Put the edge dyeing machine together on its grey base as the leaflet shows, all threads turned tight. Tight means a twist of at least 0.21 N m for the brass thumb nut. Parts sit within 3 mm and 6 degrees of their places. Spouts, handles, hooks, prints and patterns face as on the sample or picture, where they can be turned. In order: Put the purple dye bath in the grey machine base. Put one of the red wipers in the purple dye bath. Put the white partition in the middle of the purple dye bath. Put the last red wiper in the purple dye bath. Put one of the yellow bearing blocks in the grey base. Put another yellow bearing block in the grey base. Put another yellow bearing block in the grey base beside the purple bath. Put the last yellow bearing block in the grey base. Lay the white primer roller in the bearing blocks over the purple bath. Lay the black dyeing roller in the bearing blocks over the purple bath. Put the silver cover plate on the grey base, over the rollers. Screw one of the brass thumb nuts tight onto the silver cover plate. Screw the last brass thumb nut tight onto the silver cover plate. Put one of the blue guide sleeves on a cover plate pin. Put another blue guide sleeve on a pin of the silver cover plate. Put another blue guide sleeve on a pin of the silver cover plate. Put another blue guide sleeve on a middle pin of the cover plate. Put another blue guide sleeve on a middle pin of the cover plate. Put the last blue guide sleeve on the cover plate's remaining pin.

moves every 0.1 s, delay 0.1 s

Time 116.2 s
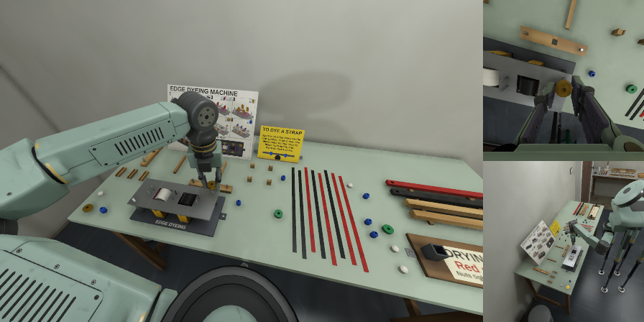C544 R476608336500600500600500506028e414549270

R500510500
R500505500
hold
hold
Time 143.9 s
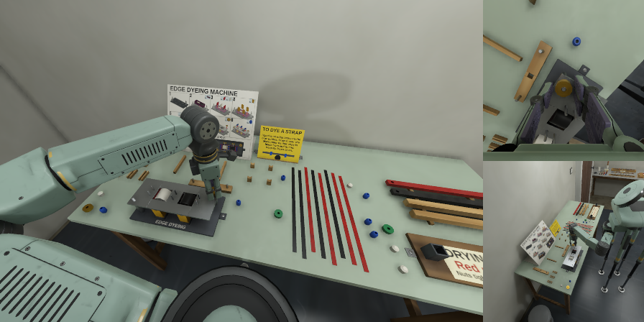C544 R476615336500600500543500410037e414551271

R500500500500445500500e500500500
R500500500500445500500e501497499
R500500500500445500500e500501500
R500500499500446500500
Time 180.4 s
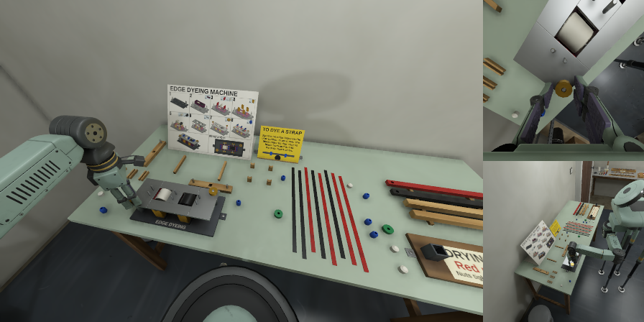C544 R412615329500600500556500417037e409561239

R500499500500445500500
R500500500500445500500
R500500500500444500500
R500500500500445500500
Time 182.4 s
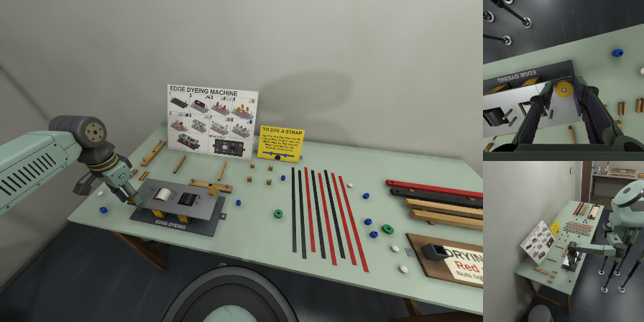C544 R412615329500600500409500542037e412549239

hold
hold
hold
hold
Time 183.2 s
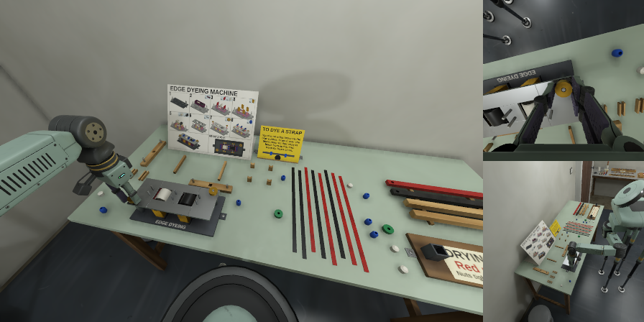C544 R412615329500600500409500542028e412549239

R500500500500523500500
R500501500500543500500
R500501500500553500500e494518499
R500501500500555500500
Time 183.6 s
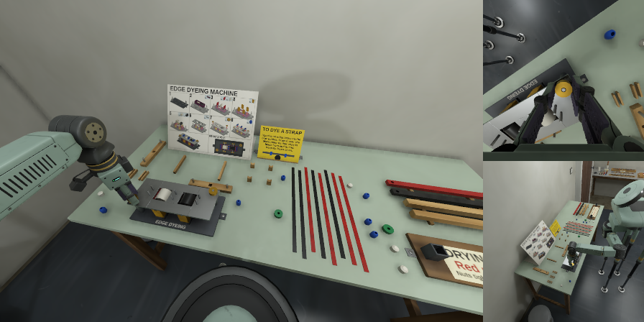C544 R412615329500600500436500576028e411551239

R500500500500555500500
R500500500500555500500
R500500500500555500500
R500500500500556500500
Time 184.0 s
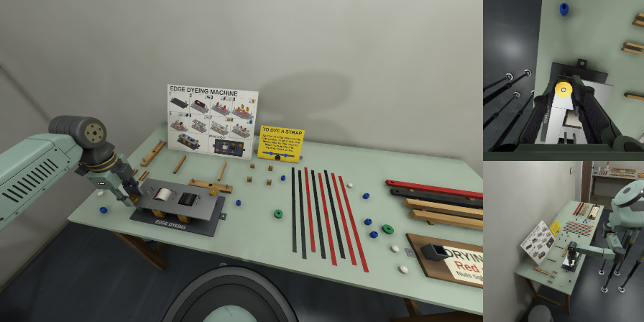C544 R412615329500600500511500599028e410558239

R500500500500556500500
R500500500500555500500e497515502
R500500500500555500500
R500501500500556500500
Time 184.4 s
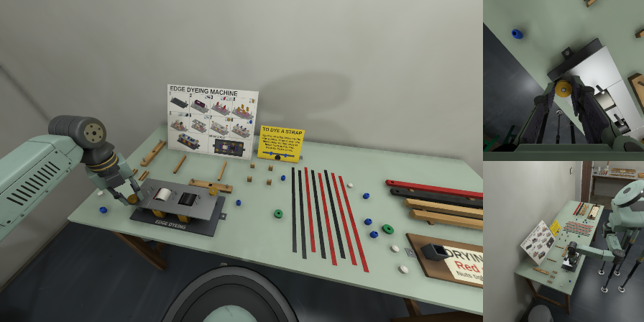C544 R412615329500600500580500559028e408563239

R500501500500556500500
R500501500500556500500
R500501500500556500500
R500501500500556500500e501495500
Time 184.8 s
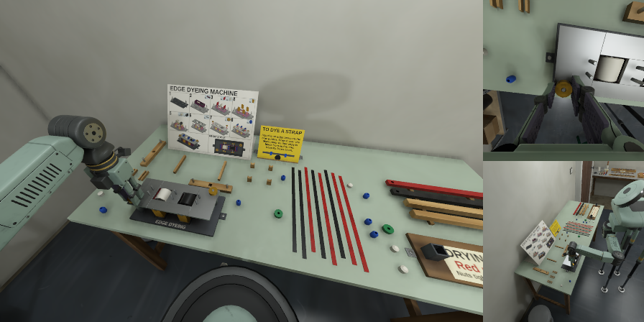C544 R412615329500600500598500481028e407568240

R500501500500555500500
R500500500500556500500
R500500500500556500500
R500500500500555500500
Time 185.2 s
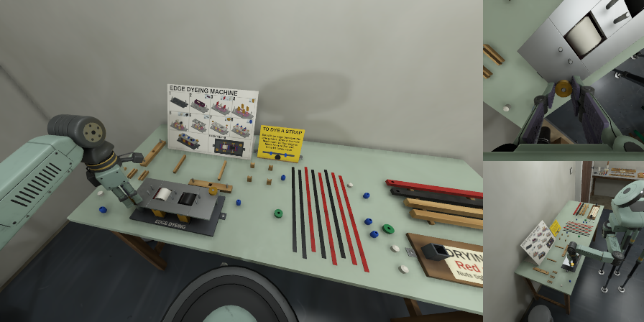C544 R412614329500600500553500415028e407568240

R500500500500555500500e501492499
R500501500500556500500
R500501500500556500500
R500501500500556500500
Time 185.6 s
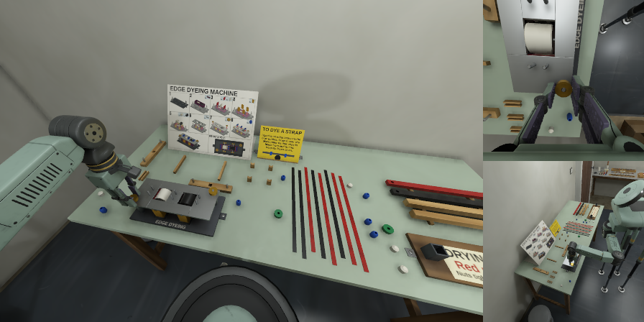C544 R412615329500600500474500403028e407567240

R500501500500556500500e500501500
R500501500500555500500e502489498
R500501500500556500500
R500500500500552500500
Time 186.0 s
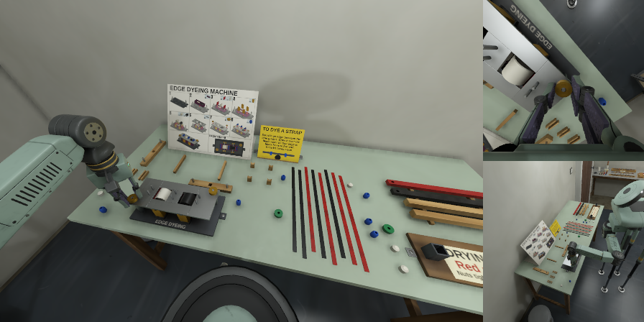C544 R412614329500600500412500453028e407567240

R500500500500533500500
R500500500500513500500
hold
hold
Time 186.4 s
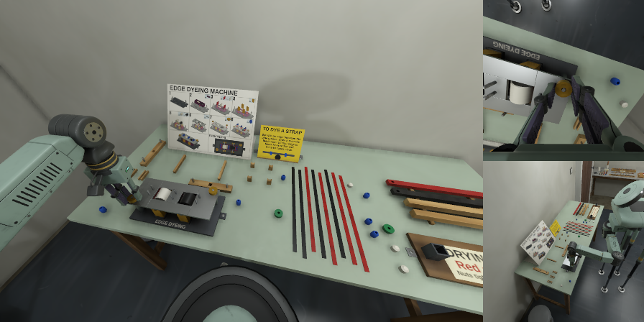C544 R412614329500600500400500492028e407568240

R500500500500499500510
R500500500500499500509
hold
hold
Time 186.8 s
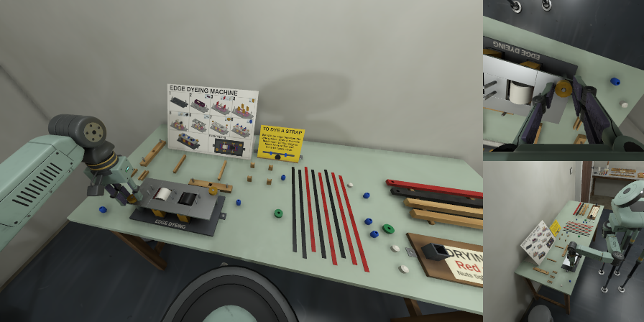C544 R412614329500600500400500491036e407568240

R500500500500497500500
R500500500500478500500
R500500500500457500500
R500500500500446500500
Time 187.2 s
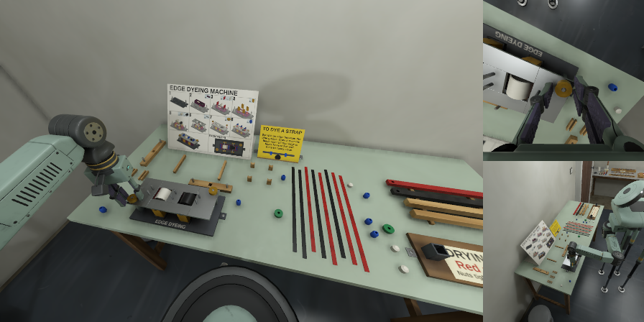C544 R412614329500600500405500470037e407567240

R500500500500444500500
R500500500500444500500
R500500500501445500500
R499500500500445500500
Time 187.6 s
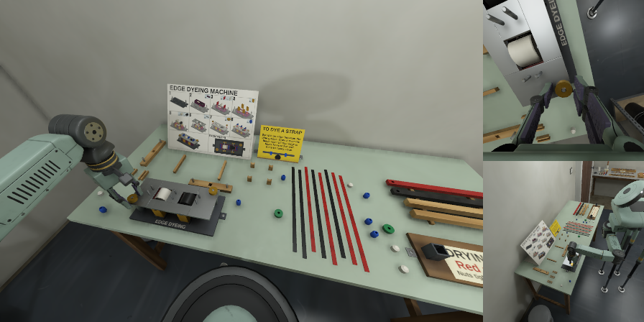C544 R412614329500600500457500410037e408563240

R499500500500444500500
R500500501500443500500
R500500500500445500500
R500500500500445500500
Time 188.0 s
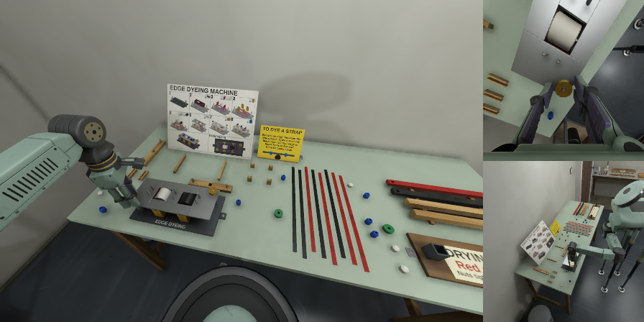C544 R412614329500600500538500407037e409558239

R500500500500444500500
R500500500500444500500
R500500499500445500500
R500500499500444500500e501495499
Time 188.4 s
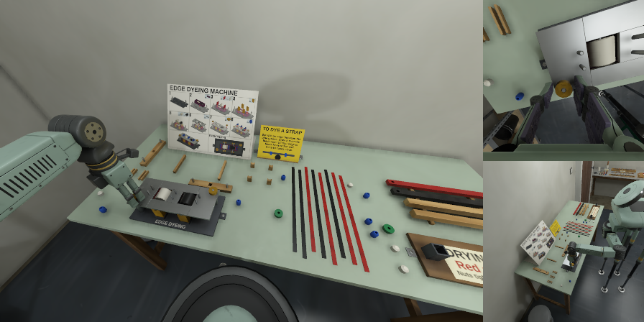C544 R412615329500600500594500465037e411552239

R500500500500445500500
R500500500500444500500e501496500
R500500500500445501500e499504499
R500500500500444500500
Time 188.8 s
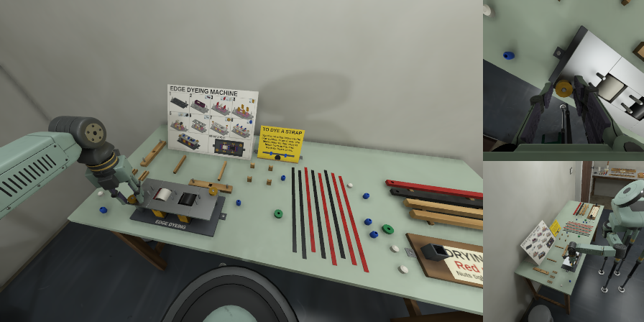C544 R412615329500600500590500545037e412550239

R500500500500445500500e500501500
R500499500500444500500e499503499
R501500500500444500500
R500500500500445500500e499502500
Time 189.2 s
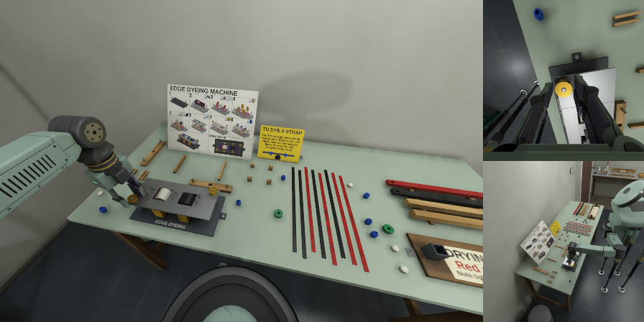C544 R412615329500600500528500596037e412551239

R501500500500445500500e499503500
R500500500500443500500e500499500
R500500500500445500500e499502500
R500500500500445500500
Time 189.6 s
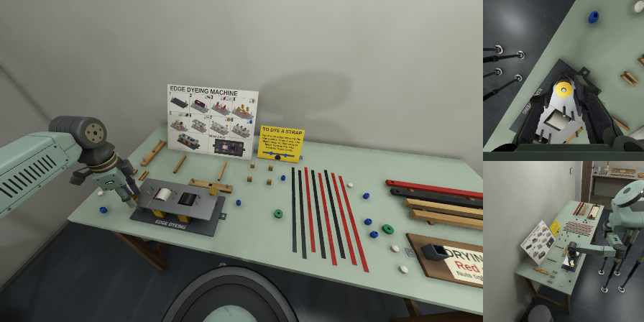C544 R412615329500600500449500586037e412551239

R500501500500448500500e503492501
R500500500500466500500
hold
R500500500500498500500
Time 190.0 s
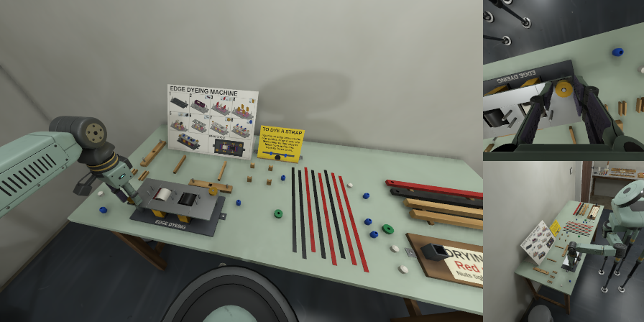C544 R412615329500600500409500542037e412549239

R500500500500500500463
hold
hold
hold
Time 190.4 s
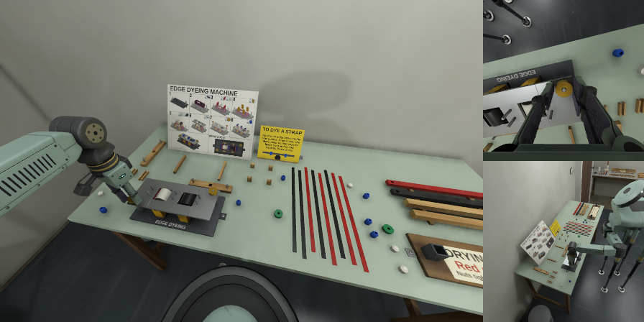C544 R412615329500600500409500542030e412549239

hold
hold
hold
hold
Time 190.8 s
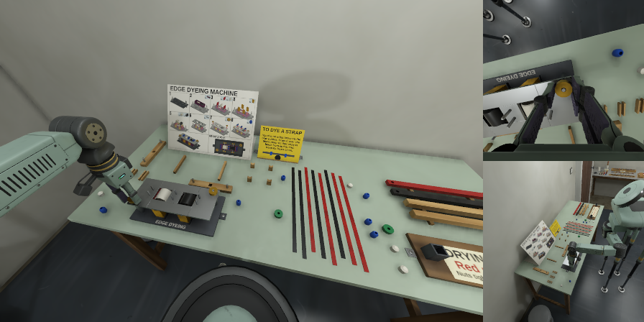C544 R412615329500600500409500542028e412549239

R500500500500504500500
R500500500500522500500
R500500500500541500500
R500500500500551500500
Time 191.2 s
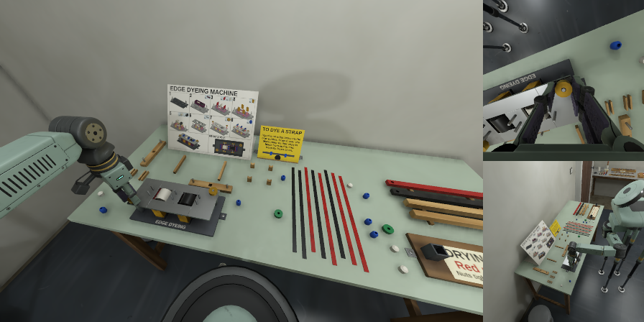C544 R412615329500600500420500560028e412550239

R500500499500554500500
R500500499500553500500
R500500499500554500500e496515501
R500500500500554500500
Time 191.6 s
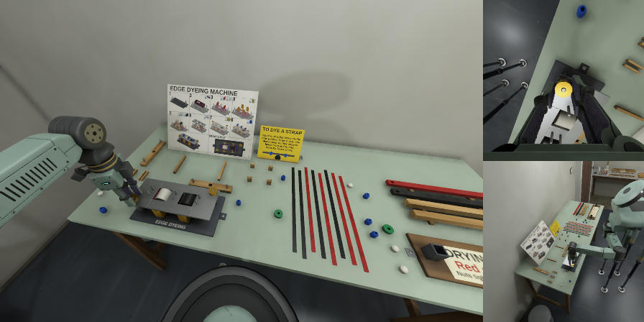C544 R412615329500600500486500599028e410555238

R500500500500554500500
R500500500500554500500
R500500500500554500500
R500500500500553500500
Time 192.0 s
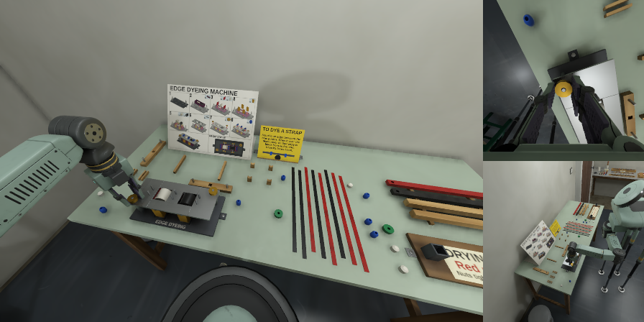C544 R412615329500600500561500580028e409561239

R500500500500554500500
R500500500500554500500
R500500500500554500500
R500500500500553500500e498512502
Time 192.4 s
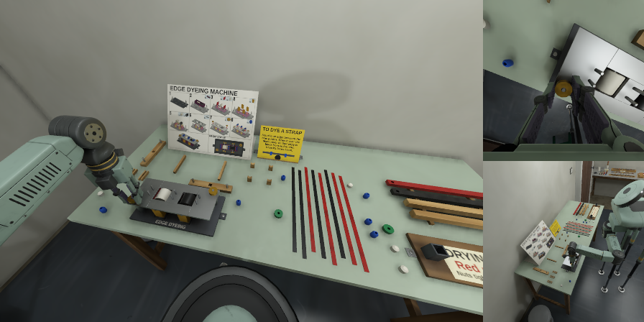C544 R412615329500600500599500513028e408565240

R500500500500553500500
R500500500500553500500e500500500
R500500500500553500500e501492498
R500500500500554500500
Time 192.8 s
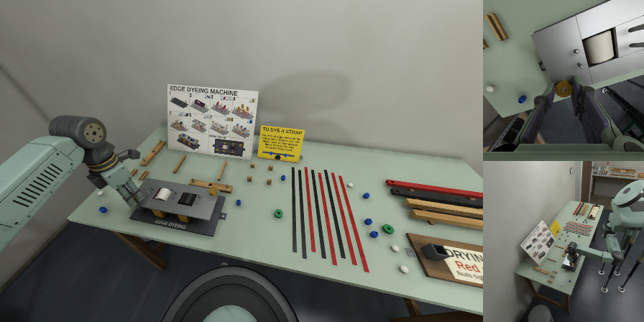C544 R412615329500600500579500439028e407568240

R500500500500554500500
R500500500500553500500
R500500500500550500500e500501500
R500500500500532500500
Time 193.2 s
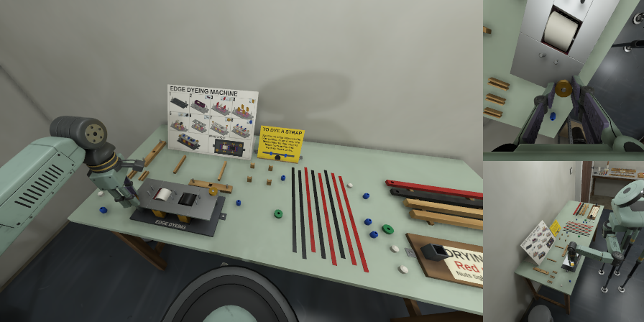C544 R412615329500600500513500401028e407569240

R500500500500512500500
hold
hold
R500500500500500500510
R500500500500500500509
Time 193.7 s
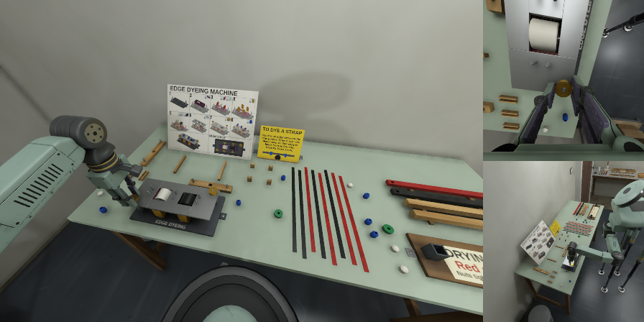C544 R412615329500600500494500400028e407569240

hold
hold
R500500500500498500500
R500500500500486500500
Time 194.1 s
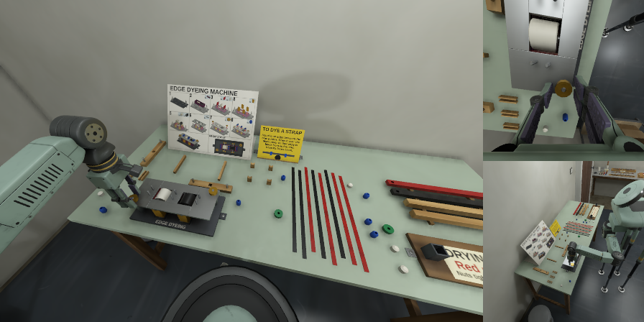C544 R412615329500600500494500400037e407569240

R500500500500472500500
R500500500500466500500
R500500500501467500500
R500500500501479500500
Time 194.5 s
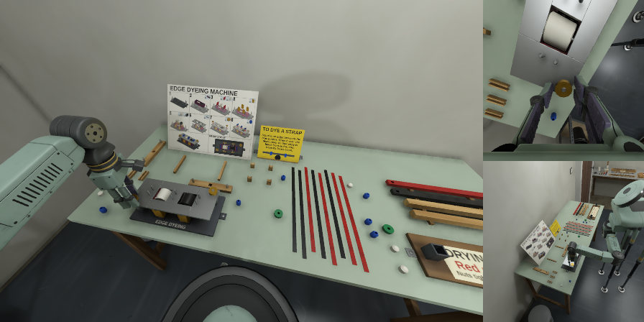C544 R412615329500600500527500404037e408567240

R500500500500493500500
hold
R500500500500500500463
hold
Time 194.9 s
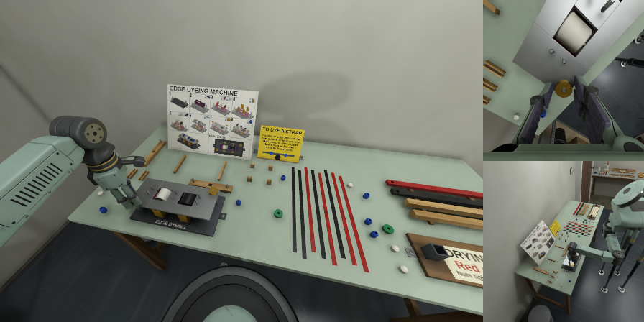C544 R412615329500600500544500410037e408566240

hold
hold
hold
hold
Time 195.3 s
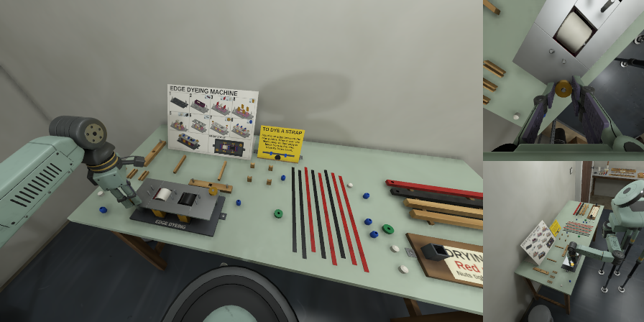C544 R412615329500600500545500411028e408566240

R499500500500504500500
R500500500500523500500
R500500500500543500500
R500500500500553500500
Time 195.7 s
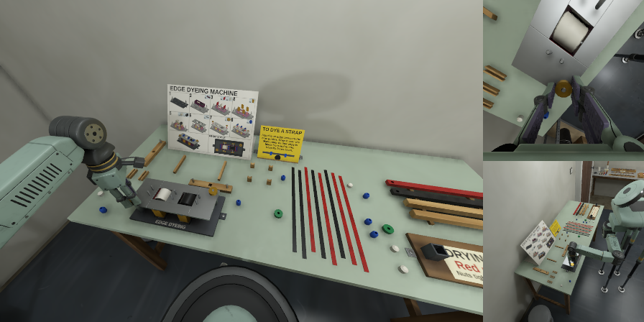C544 R412615329500600500531500405028e408567240

R500500500500557500500
R500500500500558500500e500496500
R500500500500558500500e501491499
R500500500500558500500
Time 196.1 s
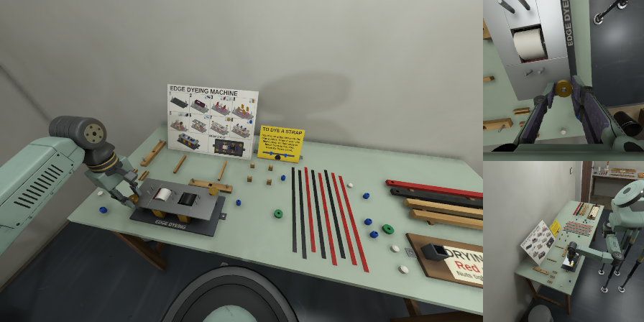C544 R412615329500600500455500411029e407569240

R500500499500554500500
R500500500500534500500
hold
hold
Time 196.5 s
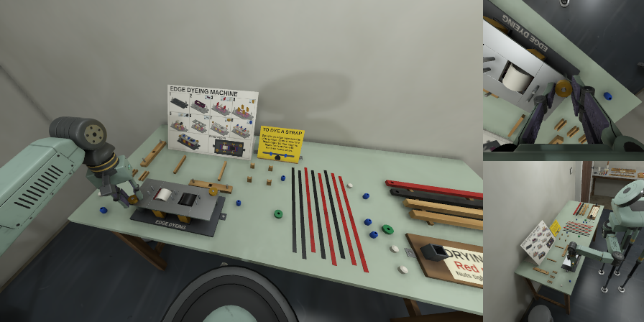C544 R412616329501600500408501461028e407570240

hold
R500500499500501500510
R500500499500501500509
R500500500
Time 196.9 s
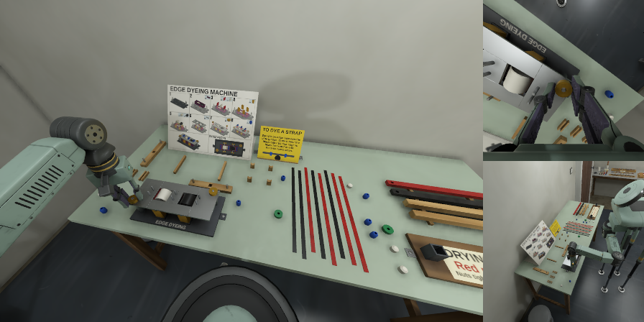C544 R412616329500600500407500463031e407570240

hold
R500494500
R500484500
R497479500500496500500
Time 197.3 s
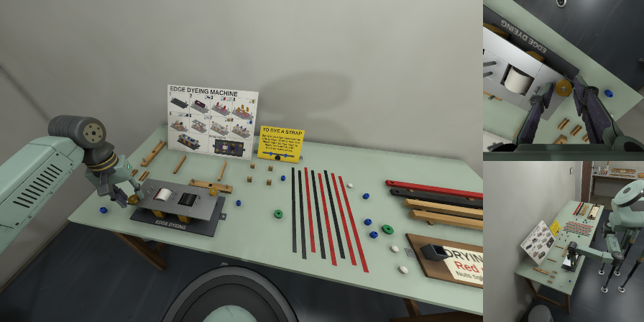C544 R412614329500600500407500464037e407569240

R491481500500490500500
R479490501500482500500
R466503501500474500500
R456513501500467500500
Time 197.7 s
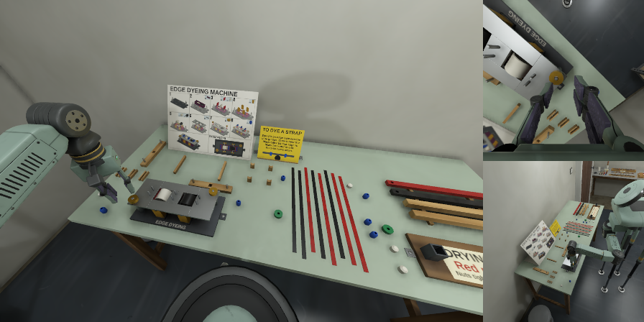C544 R406608330500600500416500446037e408565241

R453518501500464500500
R453521501500464501500
R456523500500465501500
R466524500500470501500
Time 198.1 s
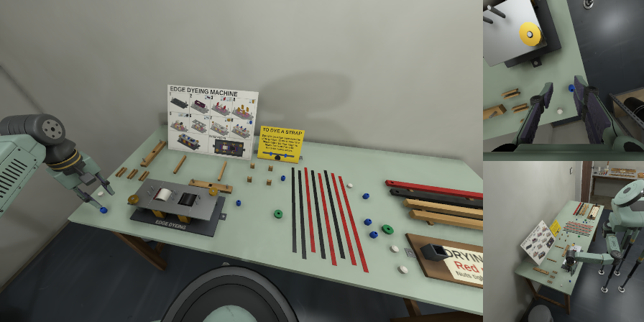C544 R386615330501600500454500411037e407567243

R478523501500478501500
R491516501500489501500
R497507500500495501500
hold
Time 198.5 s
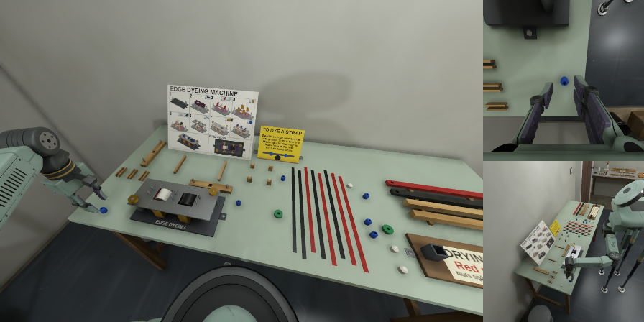C544 R378624330500600500480500402037e407570245

hold
hold
R499508500
R498515499
